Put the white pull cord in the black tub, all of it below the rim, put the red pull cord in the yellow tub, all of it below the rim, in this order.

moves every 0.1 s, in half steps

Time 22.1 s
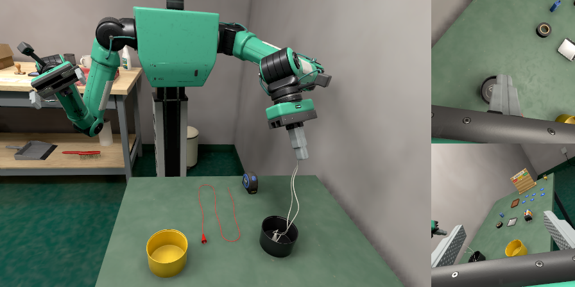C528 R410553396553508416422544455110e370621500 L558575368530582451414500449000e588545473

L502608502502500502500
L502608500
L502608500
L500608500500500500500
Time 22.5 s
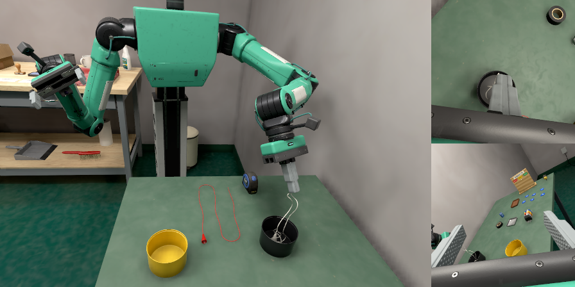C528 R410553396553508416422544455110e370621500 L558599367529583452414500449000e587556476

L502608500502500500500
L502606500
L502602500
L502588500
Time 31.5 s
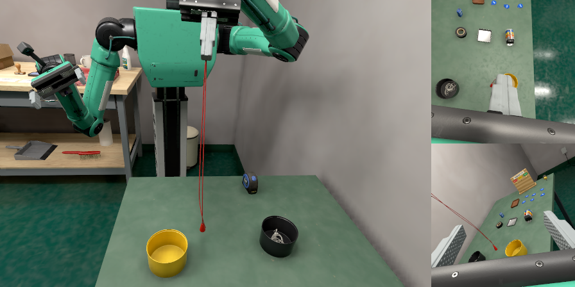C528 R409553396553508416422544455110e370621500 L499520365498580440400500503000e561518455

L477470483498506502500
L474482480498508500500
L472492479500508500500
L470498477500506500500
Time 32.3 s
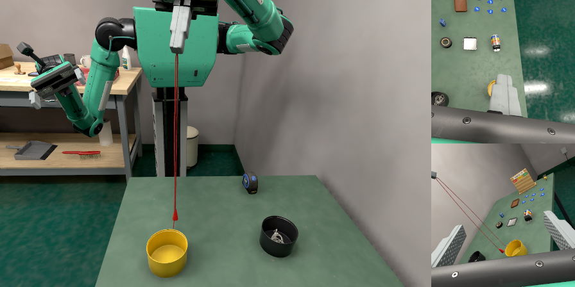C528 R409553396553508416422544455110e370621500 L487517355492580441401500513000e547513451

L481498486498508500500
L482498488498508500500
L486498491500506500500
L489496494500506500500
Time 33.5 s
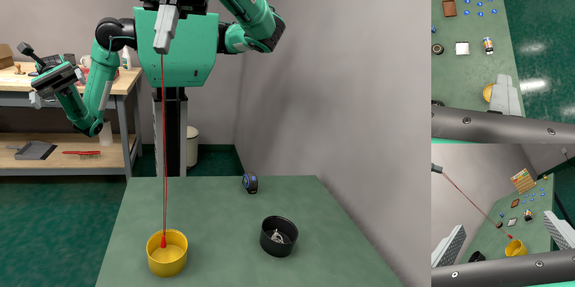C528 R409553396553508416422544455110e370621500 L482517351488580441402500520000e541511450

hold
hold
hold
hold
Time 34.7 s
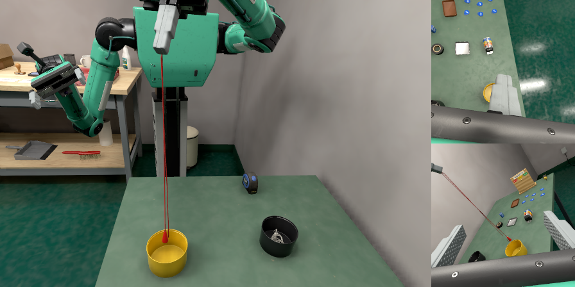C528 R409553396553508416422544455110e370621500 L482517351488580441402500520000e541511450

hold
hold
hold
hold
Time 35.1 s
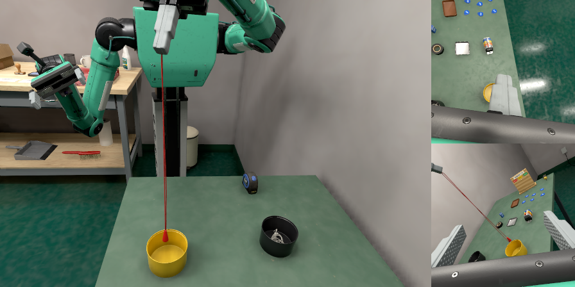C528 R409553396553508416422544455110e370621500 L482517351488580441402500520000e541511450

hold
hold
hold
hold
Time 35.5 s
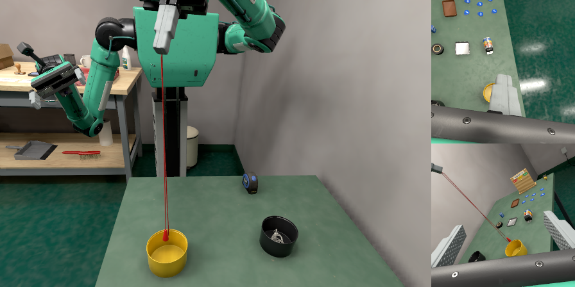C528 R409553396553508416422544455110e370621500 L482517351488580441402500520000e541511450

hold
hold
hold
hold
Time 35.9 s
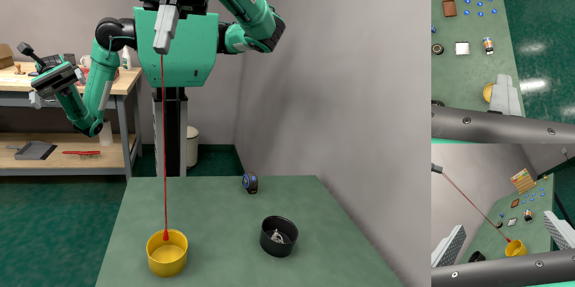C528 R409553396553508416422544455110e370621500 L482517351488580441402500520000e541511450

hold
hold
hold
hold
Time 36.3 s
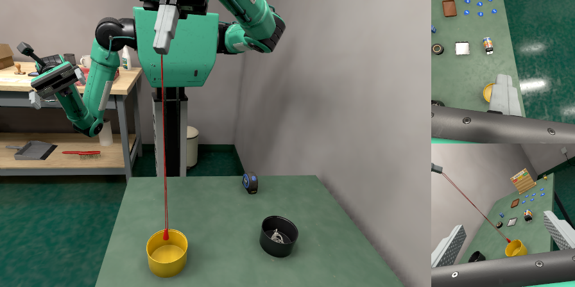C528 R409553396553508416422544455110e370621500 L482517351488580441402500520000e541511450

hold
hold
hold
hold
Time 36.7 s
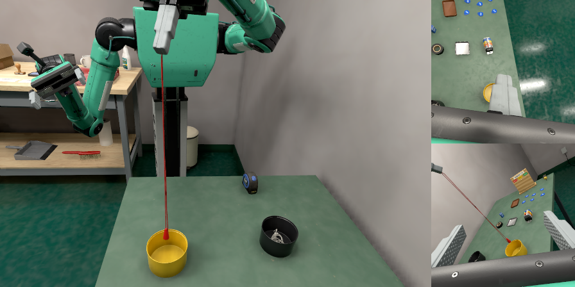C528 R409553396553508416422544455110e370621500 L482517351488580441402500520000e541511450

hold
hold
hold
hold
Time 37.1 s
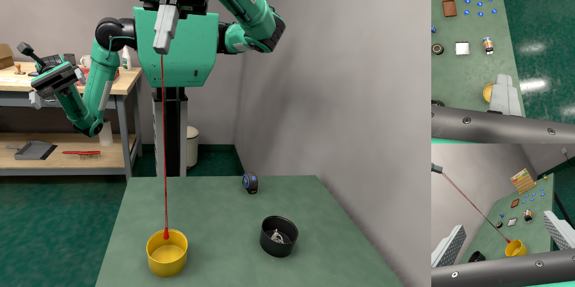C528 R409553396553508416422544455110e370621500 L482517351488580441402500520000e541511450

hold
hold
hold
hold
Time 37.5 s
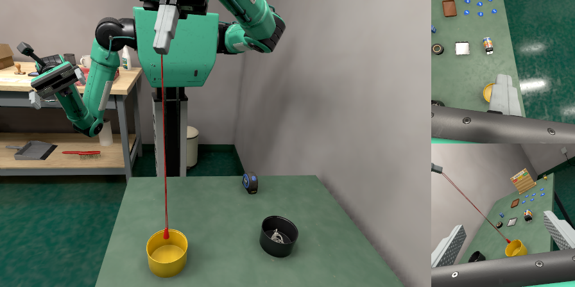C528 R409553396553508416422544455110e370621500 L482517351488580441402500520000e541511450

hold
hold
hold
hold
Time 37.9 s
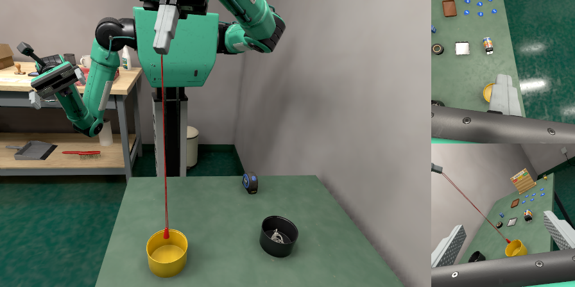C528 R409553396553508416422544455110e370621500 L482517351488580441402500520000e541511450

hold
hold
hold
hold
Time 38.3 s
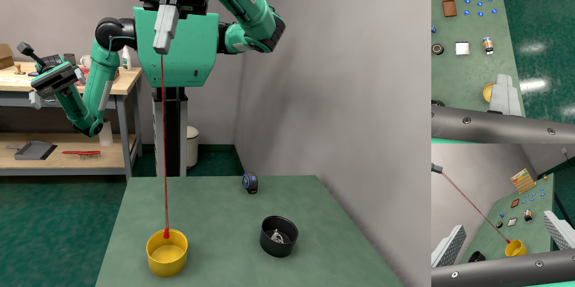C528 R409553396553508416422544455110e370621500 L482517351488580441402500520000e541511450

hold
hold
hold
hold
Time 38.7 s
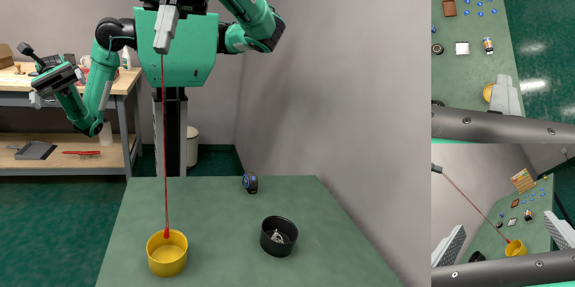C528 R409553396553508416422544455110e370621500 L482517351488580441402500520000e541511450

hold
hold
hold
hold
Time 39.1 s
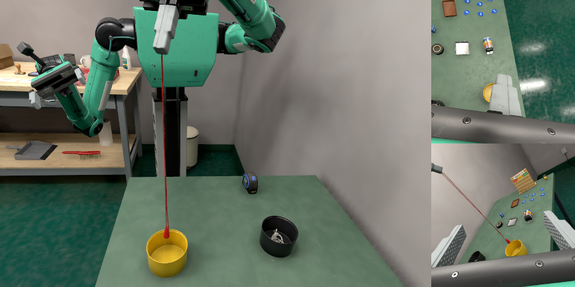C528 R409553396553508416422544455110e370621500 L482517351488580441402500520000e541511450

hold
hold
hold
hold
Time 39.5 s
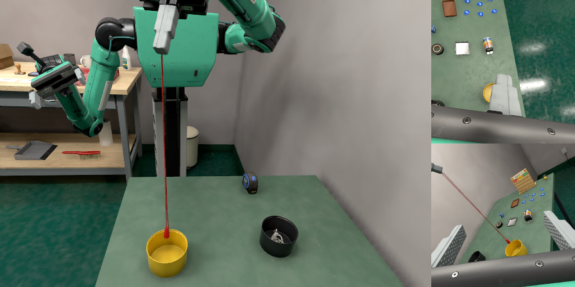C528 R409553396553508416422544455110e370621500 L482517351488580441402500520000e541511450

hold
hold
hold
hold
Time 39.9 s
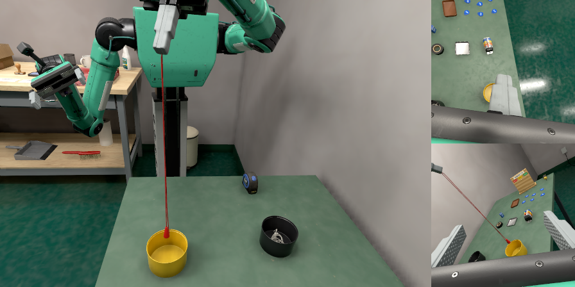C528 R409553396553508416422544455110e370621500 L482517351488580441402500520000e541511450

hold
hold
hold
hold
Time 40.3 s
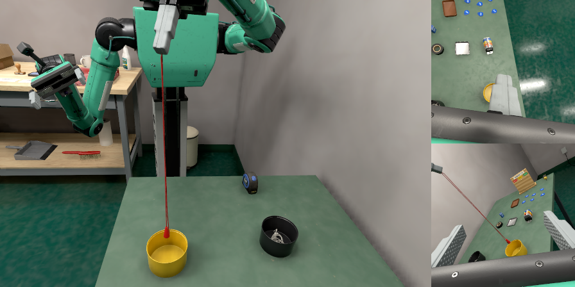C528 R409553396553508416422544455110e370621500 L482517351488580441402500520000e541511450

hold
hold
hold
hold
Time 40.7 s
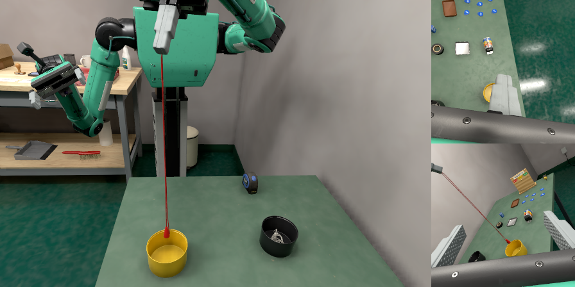C528 R409553396553508416422544455110e370621500 L482517351488580441402500520000e541511450

hold
hold
hold
hold
hold
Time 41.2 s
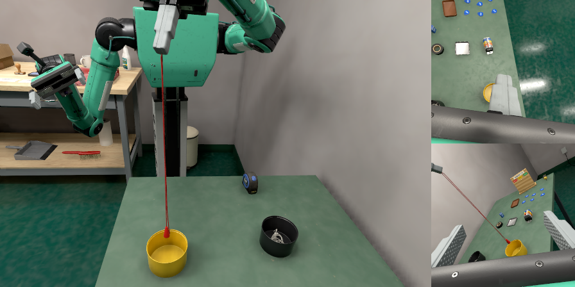C528 R409553396553508416422544455110e370621500 L482517351488580441402500520000e541511450

hold
hold
hold
hold
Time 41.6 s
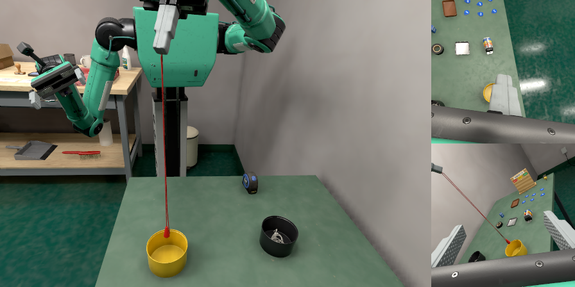C528 R409553396553508416422544455110e370621500 L482517351488580441402500520000e541511450

hold
L501510504
L501524504
L502544502
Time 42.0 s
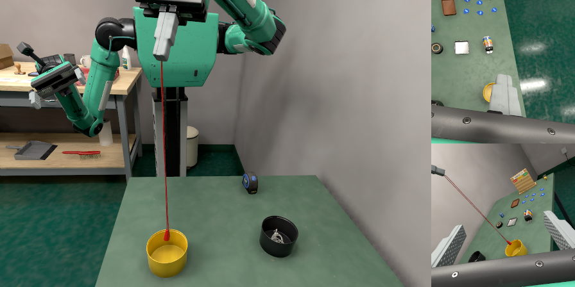C528 R409553396553508416422544455110e370621500 L482521351488580441402500520000e541513450

L502562500
L502584500502500500500
L503598503
L503606503
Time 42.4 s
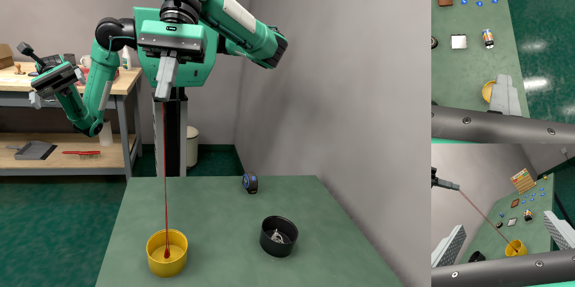C528 R409553396553508416422544455110e370621500 L482540350488581442402500520000e545523450

L502608502502500500500
L502608502
L502608502502500498500
L502608502e497564505
